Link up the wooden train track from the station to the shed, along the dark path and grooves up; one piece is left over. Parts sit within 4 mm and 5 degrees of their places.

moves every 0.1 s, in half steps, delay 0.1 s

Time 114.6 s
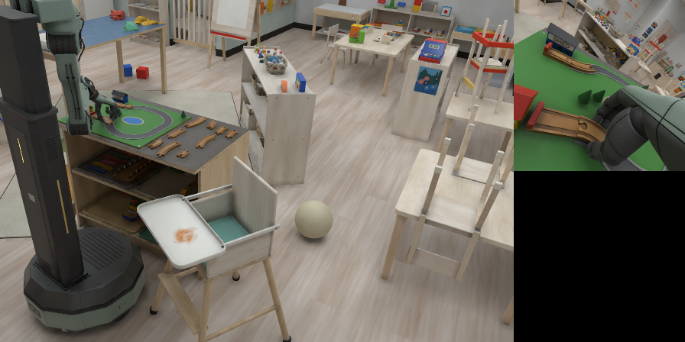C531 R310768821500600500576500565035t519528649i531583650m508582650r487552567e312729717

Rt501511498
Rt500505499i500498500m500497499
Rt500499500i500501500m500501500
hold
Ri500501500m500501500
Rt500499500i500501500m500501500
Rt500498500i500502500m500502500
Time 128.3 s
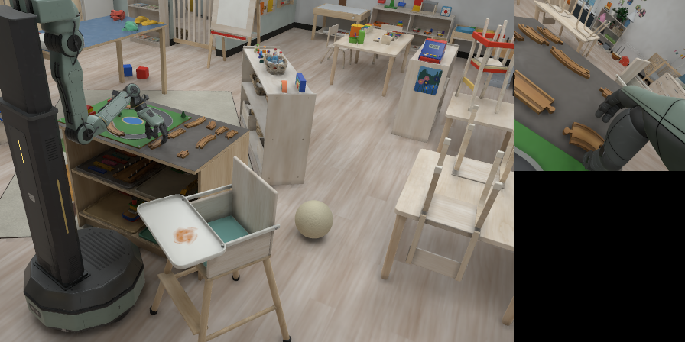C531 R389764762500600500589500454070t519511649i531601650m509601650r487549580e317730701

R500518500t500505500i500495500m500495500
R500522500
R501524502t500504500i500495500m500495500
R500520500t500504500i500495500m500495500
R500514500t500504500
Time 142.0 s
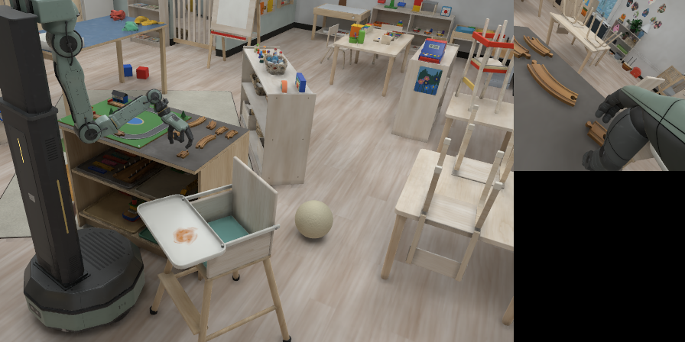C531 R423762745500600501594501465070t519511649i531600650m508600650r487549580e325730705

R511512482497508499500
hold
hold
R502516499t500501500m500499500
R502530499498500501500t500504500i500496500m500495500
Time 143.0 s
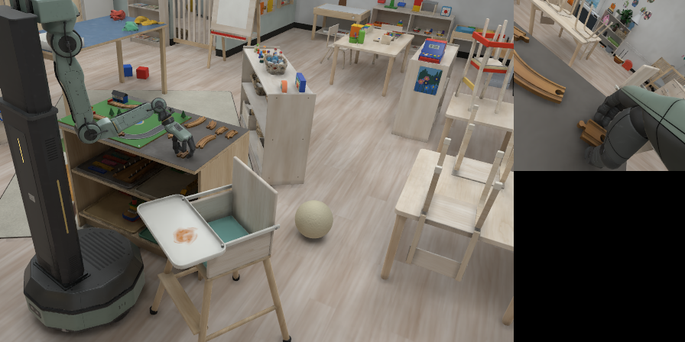C531 R427771740500600500591500458050t519521649i531590650m508589650r487549580e325730705

R500502500t500504500i500496500m500495500
R500498500t500505500
R499490498t501506499i500496500m500497499r500500499
R500474500t501515496i499493498m500494497r500500497
R499462503t502521494i499490497m500491496r500500496
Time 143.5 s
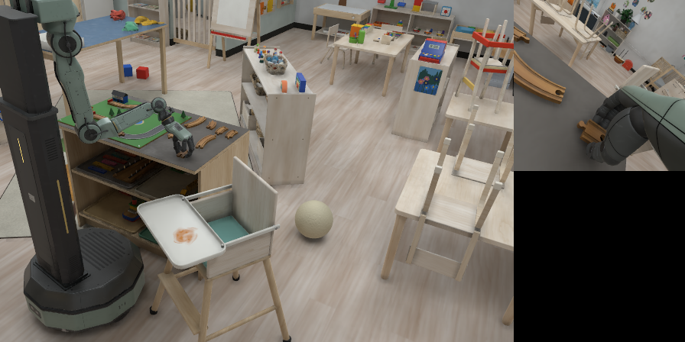C531 R427770740500600500591500458037t519527649i531583650m508583650r487549580e325730705

R493468515500496500500t501516496i499492497m500493497
R483480536500488500500i499491498m500492498r500500497
R467480570500476500500t501516497m500491498r500500497
R453476598500468500500t501518496i499490498r500500497
R447480609500464500500r500500497
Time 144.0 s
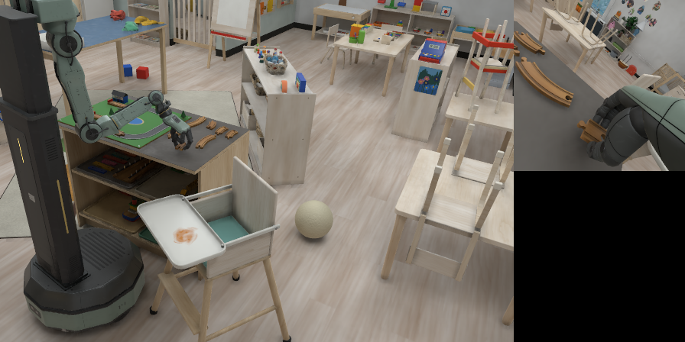C531 R422762748500600500595500467035t519528648i531582650m508583650r487549574e325730706

R445486612500464500500t502517496i499491498r500501497
R445492612501462502500t502515497i499492499m499493498r500501497
R445498610503462501500t502514498i499493499r500501497
R445500610503464501500t501513498
R445500612501464502500t501511498i499494498m500494498r500501498
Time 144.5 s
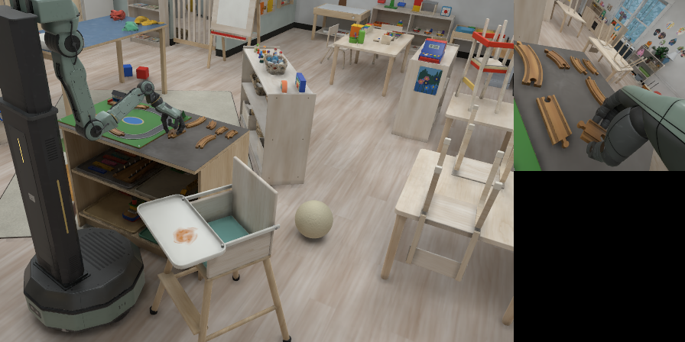C531 R407759779501600499600499502035t519528649i531582650m508582650r487550569e325729711

R447500611501462502500t501509498i499495499m500496499r500502499
R447502611503462501500t500508499i500496499
R445502612503462503500t500507499m500497499
R445500612503462501500
R445498612503464501500r500499501
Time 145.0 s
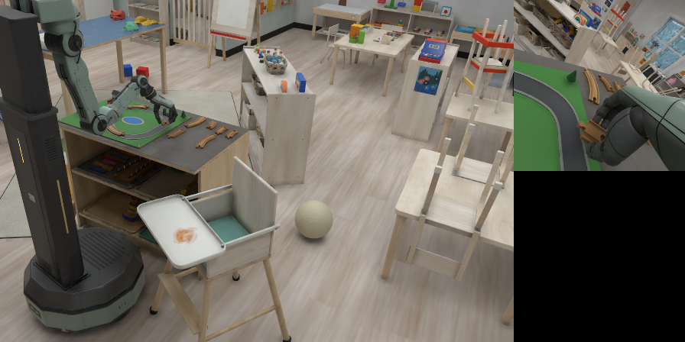C531 R392759810501600499593500536036t519527649i531582650m508582650r487552568e328727722

R445500612503464501500i499497499
R447500611503462501500
R445500612503462501500
R445504612503464501500t501509498i500496499
R447510611503464501500t501510498i500495499m500496499
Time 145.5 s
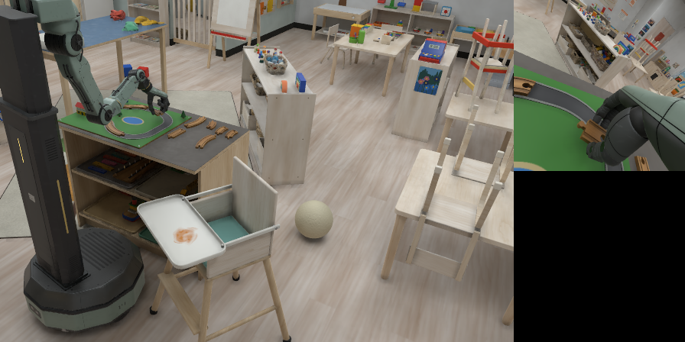C531 R377759840501600499575500567036t519527649i531582650m508582650r487551569e330722738

R447516609503464501500r500501499
R451522604503464501500t501512498i499494499m500494498
R463520578503474501500
R477512550503484501500
R489506525504492501500t501511498
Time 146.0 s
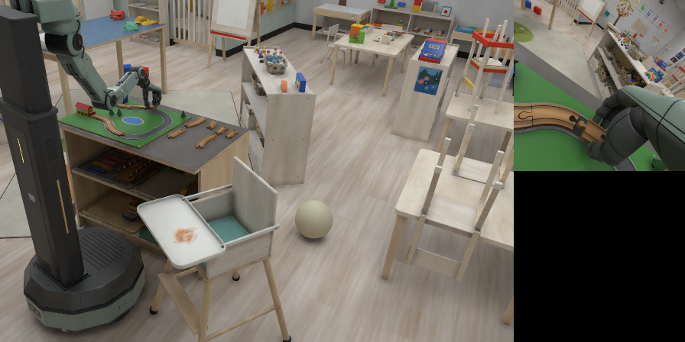C531 R363763868500600499550501586035t519528649i531582650m508582650r487552568e331711757

Rt501510498m500495499
hold
Ri500495499
R500500500t501509498
Rm499496498
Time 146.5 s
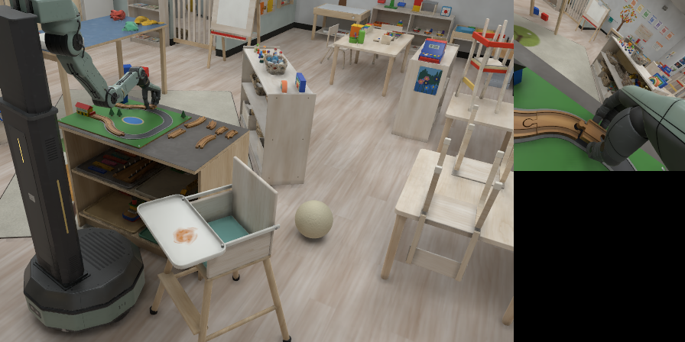C531 R362764871500600501547499588036t519528649i531582650m509582650r487552568e331710759

Ri499496499
R499502498t501510498i499495499
R499504498t501513498i499494499m500494499
R500506500t501515497i499493498m500493498
R500504500
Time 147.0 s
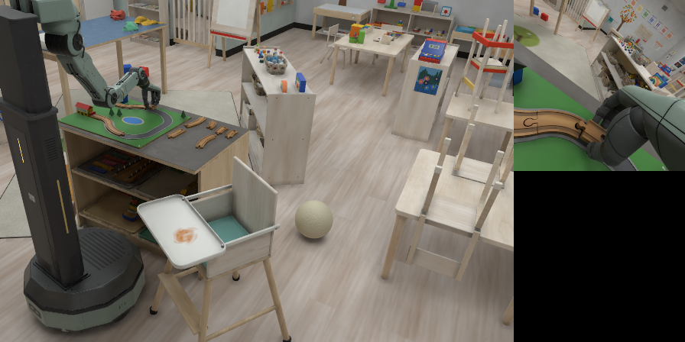C531 R361765871500600501547499588035t519528649i531582650m508582650r487552568e331710758

R499502498t501513498
R499502498i499493499m500494498
R501502502
R501502504
R500502500t501511498i500495499m500495499
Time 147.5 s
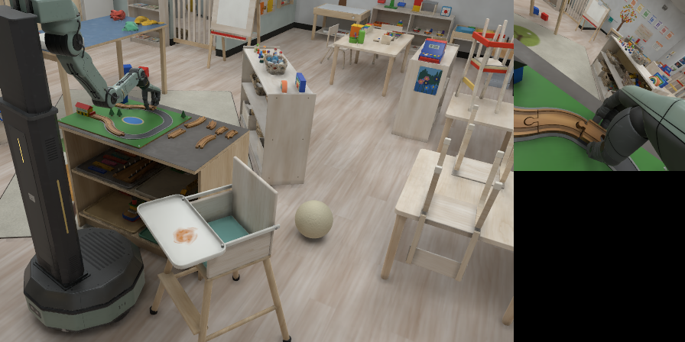C531 R361766871500600501547499588035t519528649i531582650m508582650r487552568e331710758

Rt501509498m500496499
R497502499t501508498i500496499m500497499
R499502503t501507499
R499504503r500499501
R498504501t501510499i499495499m499495499
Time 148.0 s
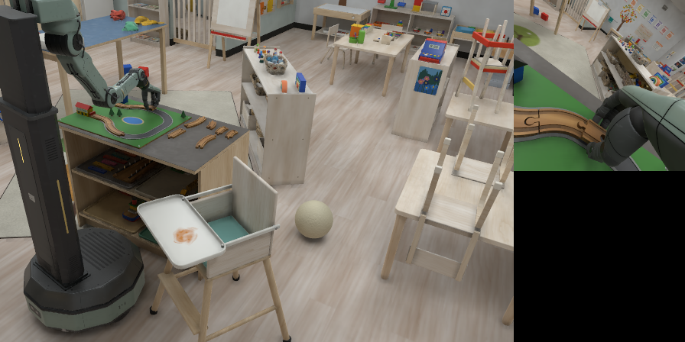C531 R361766871500600501547499588036t519527649i531582650m508582650r487552568e331710758

R497506499t501511498
R497506499t501510498r500501499
Rt501508498i499496499m500496498
R500500500m500497499
Rt501507499i500496499r500499501
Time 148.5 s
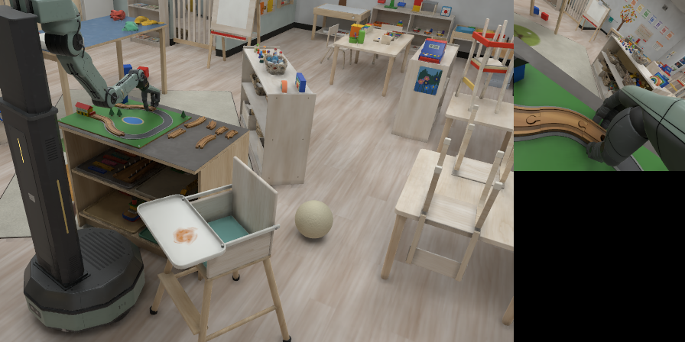C531 R361768871500600501547499588036t519527649i531582650m508582650r487552568e330710758

Rt501511498i500495499m500496499
Rt500506499i500497499m500497499r499500500
Rt500501500i499500500m500499500r500501499
Rt500499500i499501500m500501500
Rt500499500
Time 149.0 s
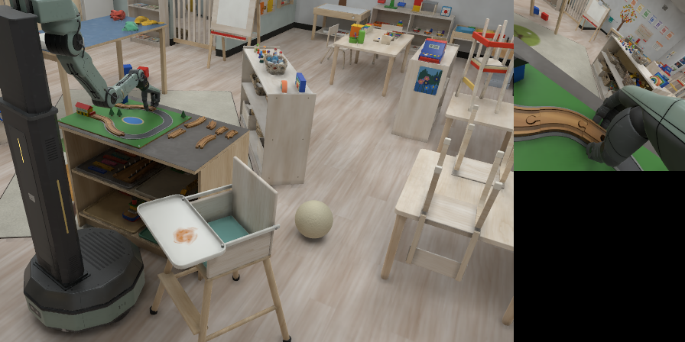C531 R361768871500600501547499588037t519526649i530583650m508583650r486552568e330710758

Rt500499500i500501500m500501500
Rt500499500i500501500m500501500
Rt500496500i500504500m500504500
Rt500493500i500509500m500509500r500498505
Rt500491500i500511500m500511500r500497508
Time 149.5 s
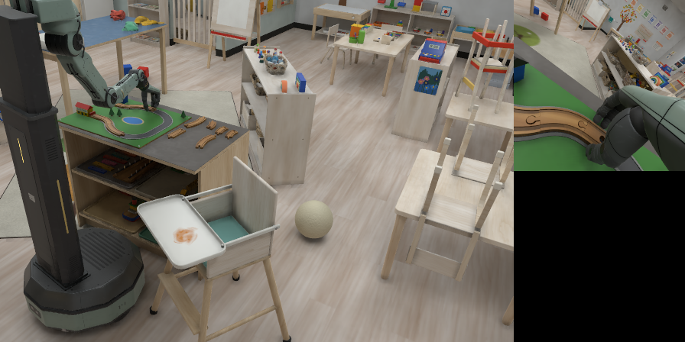C531 R361768871500600501547499588044t519523649i530586650m508586650r487552568e330710758

Rt500490500i500512500m500512500r500497508
Rt500492500i500509500m500509500r500499506
Rt500496500r500500504
Rr500500503
hold
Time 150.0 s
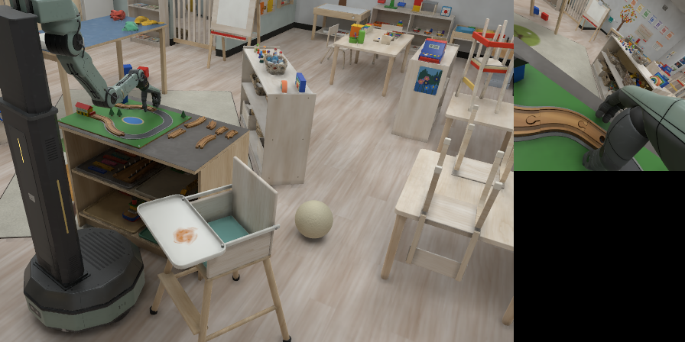C531 R361768871500600501547499588070t519512649i530601650m508601650r487549579e330710758

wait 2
R500494500
R500482500
R506476498500502500500
R518476492500510500500
R538478481498524501500
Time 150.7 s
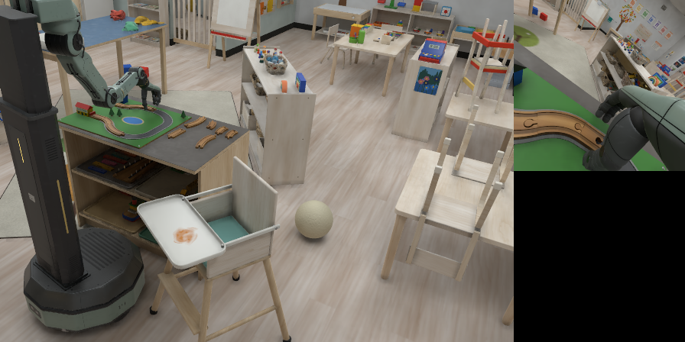C531 R362764871500600501549499587070t519512649i530601650m508601650r487549579e331710758

R561480468498542501500
R579478460500554500500
R583476459500558500500
R585474458499558498500
R585472458499556498500
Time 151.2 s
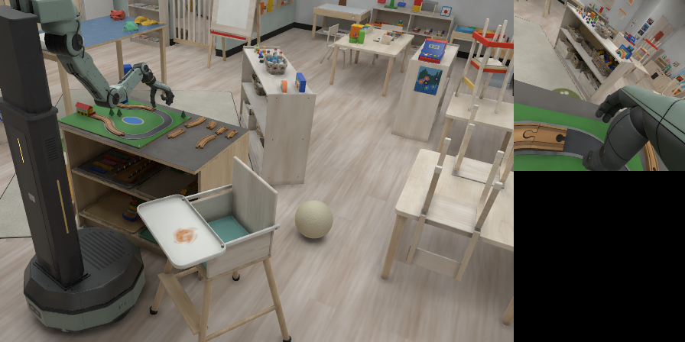C531 R381757861500600501582500557070t519512649i530601650m508601650r487549579e334710758

R583472459498556501500
R585472458498558501500
R585470458497558499500
R585470458497558499500
R585470458497558499500
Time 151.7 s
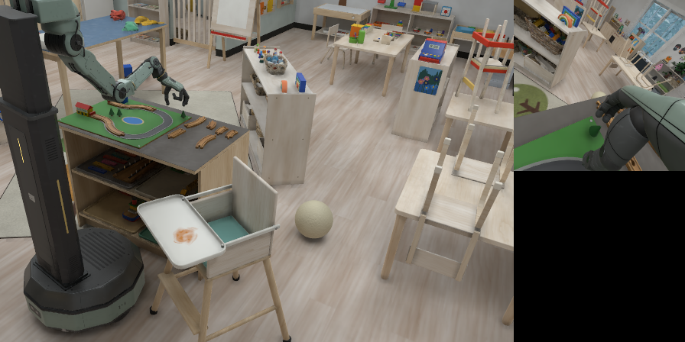C531 R404750850499600501600500506070t519512649i530601650m508601650r487549579e341704763

R585470458497556499500
R583470459497556499500
R583470459499556498500
R572474463500550500500
R550482474498534501500
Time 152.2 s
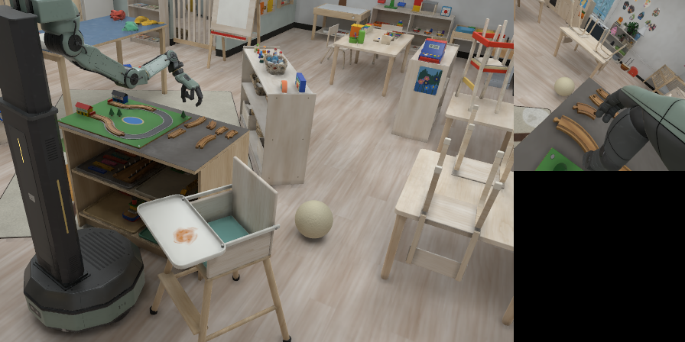C531 R427742838500600501589500453070t519512649i530601650m508601650r487549579e355688772

R529488486497518499500
R511494494499508498500
R501498497
hold
R500500500
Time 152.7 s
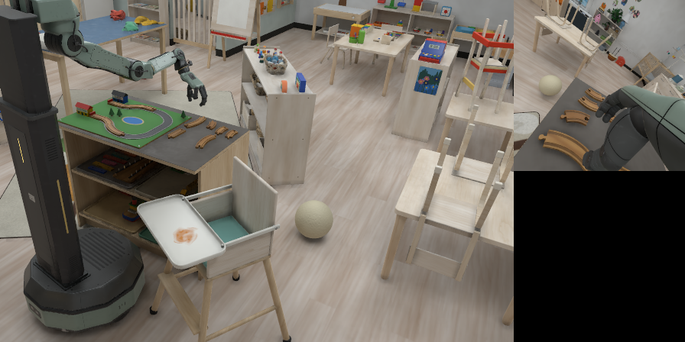C531 R433739835500600500582500442070t519512649i530601650m508601650r487549579e361679775

R500504500
R498512501e501508502
R498526501e501524502
R500542500e501536502
R501548502e503538501
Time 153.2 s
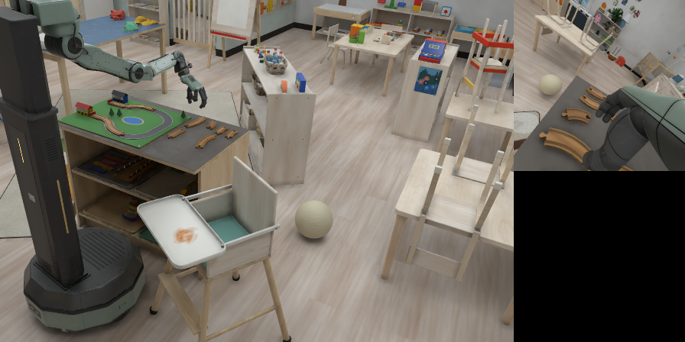C531 R433744835500600500582500442070t519512649i530601650m508601650r487549579e361682775

R501542502e501538502
R500538500e500538500
R499534498e500538500
R499534498e500536500
R500534500e500534500
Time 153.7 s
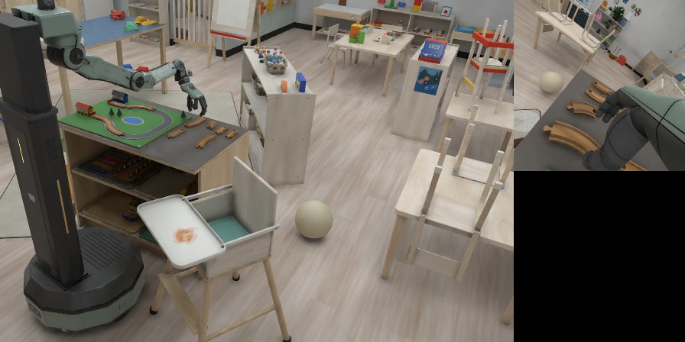C531 R433755835500600500582500442070t519512649i530601650m508601650r487549579e361692775

R500534500e501534502
R500532500e501534502
R500528500e500536500
R500518500e500532500
Re500518500
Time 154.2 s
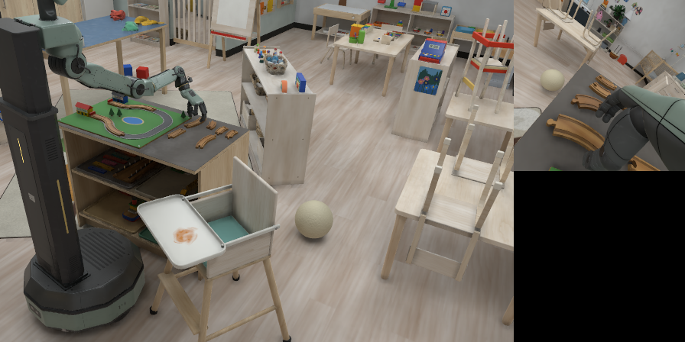C531 R433764835500600500582500442070t519512649i530601650m508601650r487549580e361702775

hold
hold
hold
hold
R502518499t500503500i501497500m500496500
R502532499501500502500t500507500i501494500m500493500
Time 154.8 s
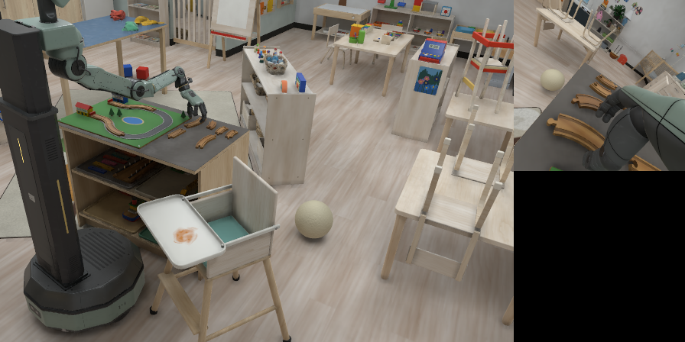C531 R433764835500600500582500442070t519512649i530601650m508601650r487549579e361704775

R503530501t500510500i500491500m500490500
R501522502t500511500i500489500m500489500
Rt500510500i500489500m500489500
Rt500509500i500494500m500494500
R500504500t500503500i500495500m500495500
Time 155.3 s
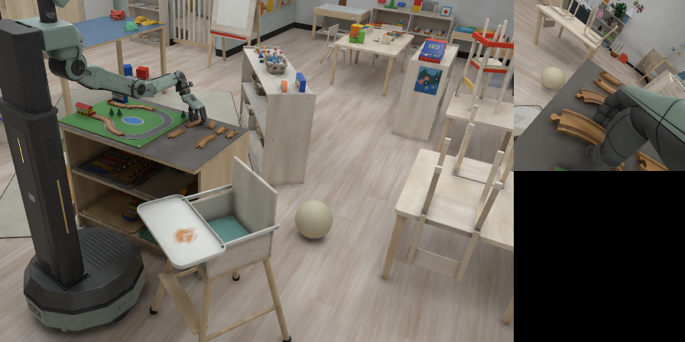C531 R433771835500600500582500442044t519524649i531588650m508587650r487549580e362702776

Rt500504500i500496500
R500498500t501509498i499495499m500495498r500500499
R500492500t502519495i499492498m500491497r500500496
R500474500t502521494i499491497m500490496
R500460500t501517496i499492498m500491497r500500496
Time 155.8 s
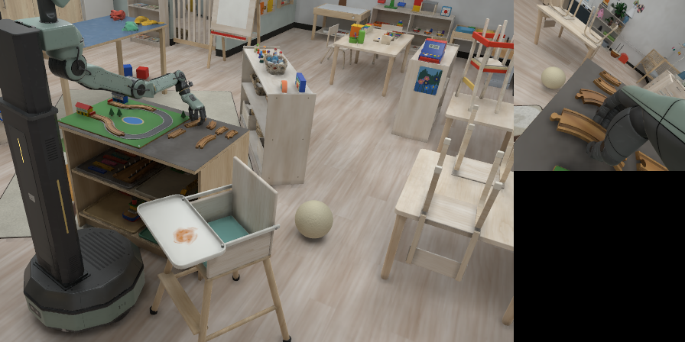C531 R433770835499600500582501443035t520529649i531583650m508583650r487549578e362703776

R500462500t501514496i499493498m500492497r500500497
R498470501500498500500t501514497r500500497
R489470504498492501500r500501497
R476464510498482501500r500501497
R461464516500470500500
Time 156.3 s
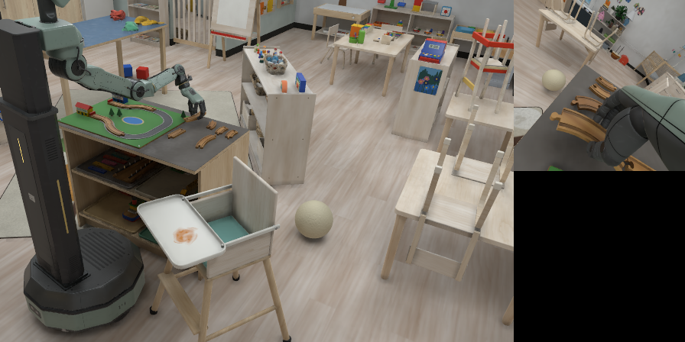C531 R432760836499600500583500445035t520529648i531582649m508583649r487549572e361705775

R450468519500462500500t501516497r500501497
R442470522500458500500
R433466527500450500500
R426470530500444500500t501515496r499501499
R421496529500442500500
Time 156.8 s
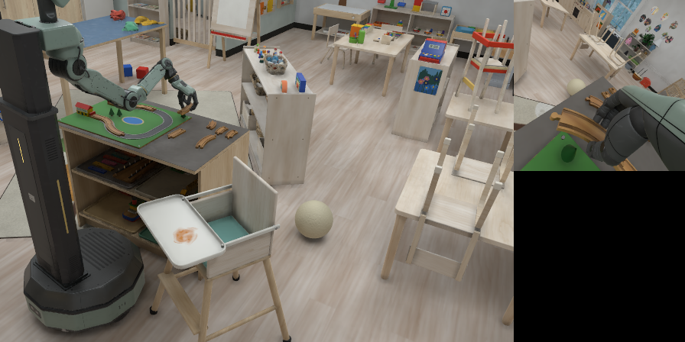C531 R418751842500600500598500480035t520529649i531582649m508583649r487550568e351718770

R419528530500440500500t500514497i499494499m499493498r500501499
R420544532501440502500
R422546533501440502500t501515497
R421546534501440502500
R426544530501444502500
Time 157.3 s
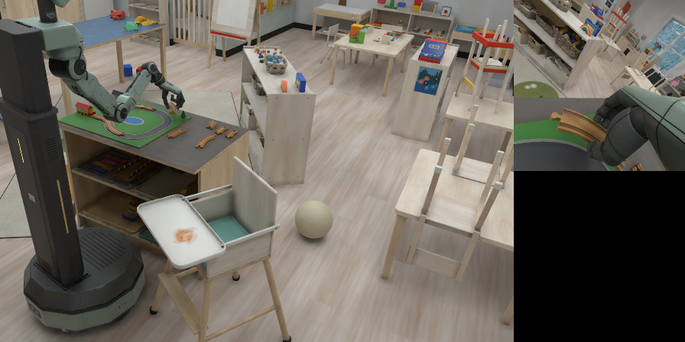C531 R395757850500600499593500537035t519529648i530582650m508583650r486552567e340731761

R446534521503460501500
R468522513503476501500
R487510506
R498504501501498502500
Rt500514497
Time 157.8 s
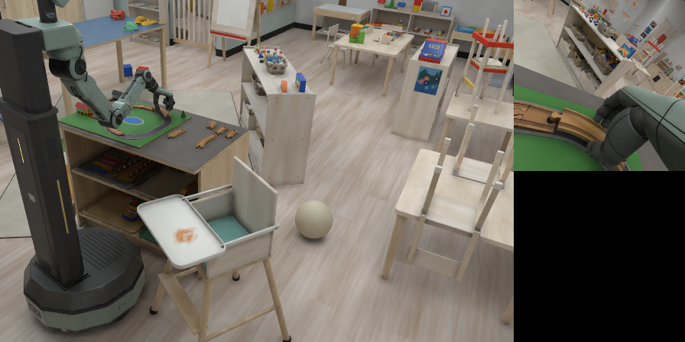C531 R383764856501600500576500565035t519529648i530583650m508583650r486552567e336736756

hold
hold
R499500496503500501500
R498502494503498501500
hold
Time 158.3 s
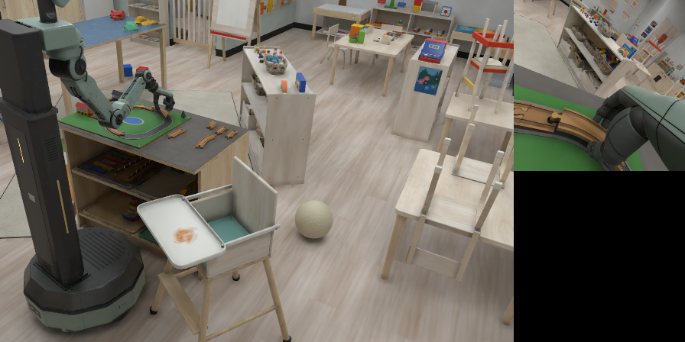C531 R382764855500600501576500565035t519529648i530583650m508583650r486552567e336736755

R500500500
R501502502
R500504500
R499504498
hold
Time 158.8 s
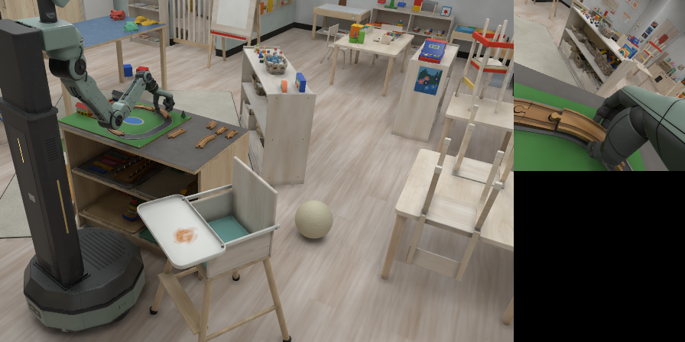C531 R382765855499600501575500566035t519529648i530583650m508583650r486552567e336737754

R501502502
hold
R500502500
R497502497
R497500499
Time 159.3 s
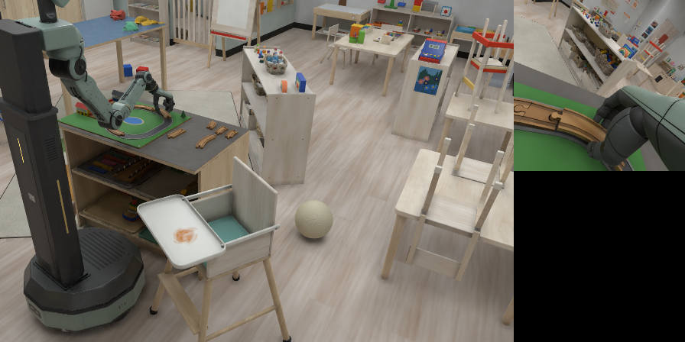C531 R382766855499600501575500566035t519529648i530583650m508583650r486552567e336737754

R501502502
R501504502
R501504502
R498506501
R498506501
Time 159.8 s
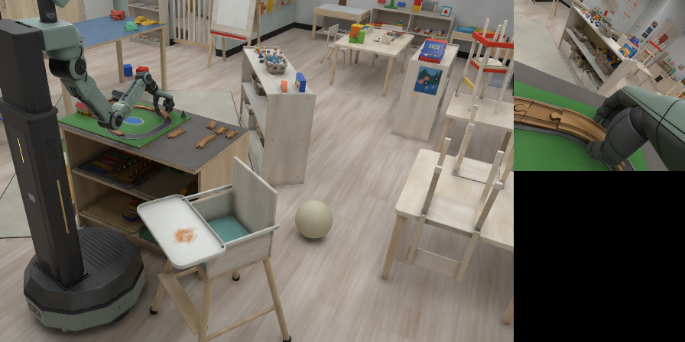C531 R382767855499600501575500566035t519529648i530583650m508583650r486552567e336737754

hold
hold
Rt499513497i500494499
Rt500506499i500497499m500497499
Rt501500500i499500500m500499500
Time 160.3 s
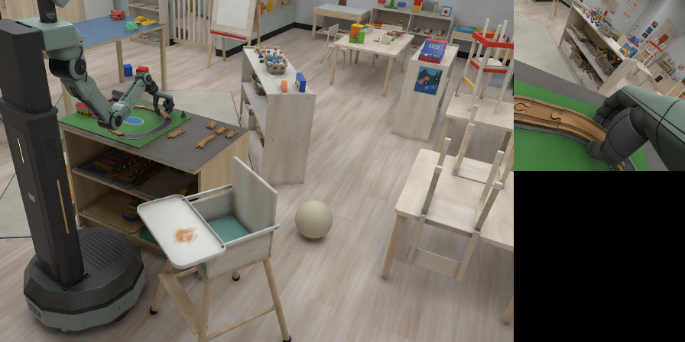C531 R382768855499600501575500566035t519529648i530582650m508583650r486552567e335737754

Rt501500500i500501500m500501500
Rt500499500i500501500
Ri500501500m500502500
Rt500499500i500502500m500502500
Rt500495500i500505500m500506500r500499501
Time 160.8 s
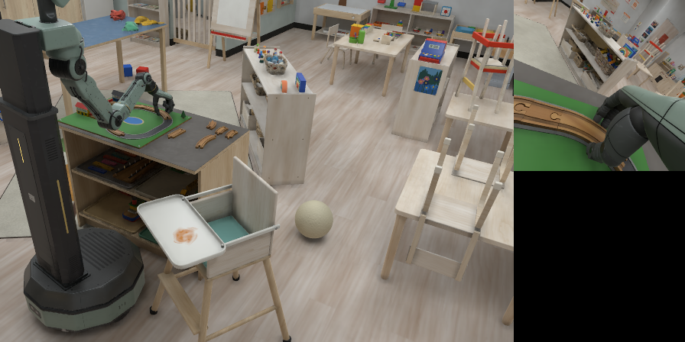C531 R382768855500600501575500566039t519527649i530584650m508585650r486552567e335737754

Rt500492500i500509500m500509500r500498506
Rt500490500i500511500m500510500
Rt500489500i500511500m500510500r500499507
Rr500499506
Rr500499505
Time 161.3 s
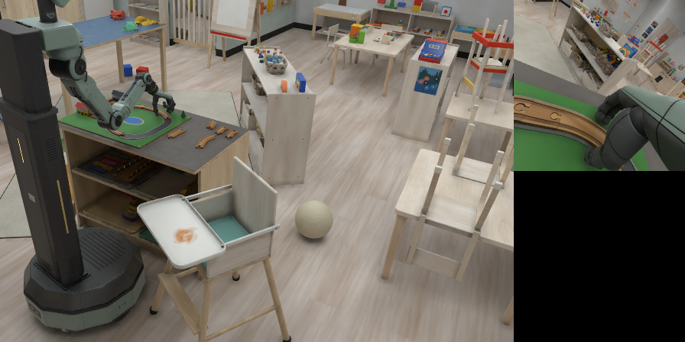C531 R382768855499600501575500566062t519516649i530597650m508597650r487550574e335737754

Rr500499503
Rr500500502
hold
hold
R502492499
R502480499
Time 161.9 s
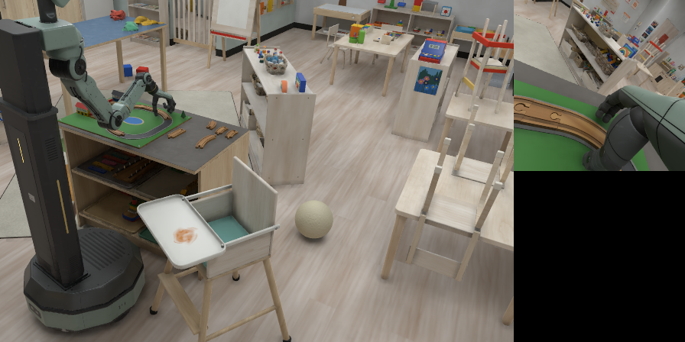C531 R382768855499600501575500566070t519511649i530600650m508600650r487549580e335737754

R511476502500502500500
R527480505500508500500
R558478510500518500500
R591474513498528501500
R611466508500532500500
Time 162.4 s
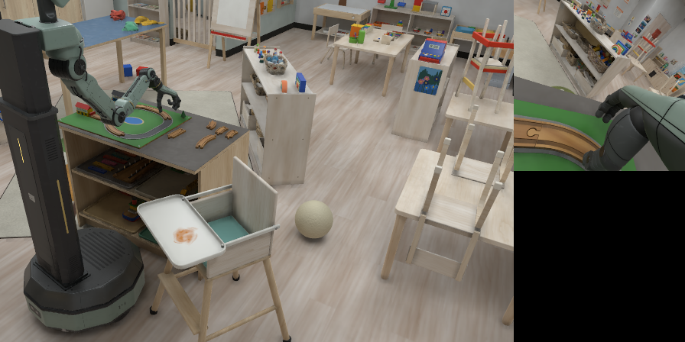C531 R392761857499600501581500558070t519511649i530600650m508600650r487549580e339734758

R612466500500534500500
R608470488500536500500
R603476479499536498500
R600490470499536498500
R597506462499536498500
